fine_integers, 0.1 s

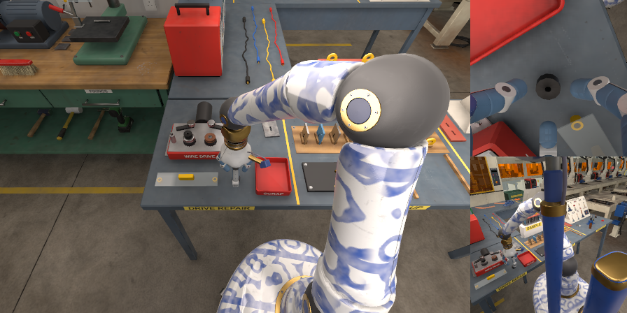R 396 226 909, 1 0 -100, -63 78 -1, 46, tips 0 -31 147, 27 16 146, -27 15 146. Base. Camera 13 163 1522, 58 10 -81, 17 -99 0
39648,22594,90857,-10407,29588,-55,4608,0,-3098,14664,2695,1558,14650,-2706,1514,14627,0,0,0

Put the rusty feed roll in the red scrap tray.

39662,22650,95179,-8748,30177,-47,4640,0,-3088,14617,2690,1589,14674,-2698,1494,14621,1,-7,0
